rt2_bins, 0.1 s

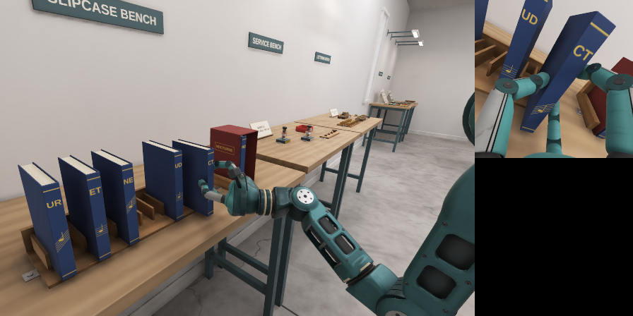R 548 -195 108, 92 -39 2, -39 -92 0, 45, tips 0 -15 153, 33 19 153, -33 19 153. Base. Camera 336 354 377, 23 -92 -32, -97 -26 5

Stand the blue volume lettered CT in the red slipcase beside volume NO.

0 111 135 128 128 128 128 203 128 128 128 128 128 128 128 128 128 128 128 128
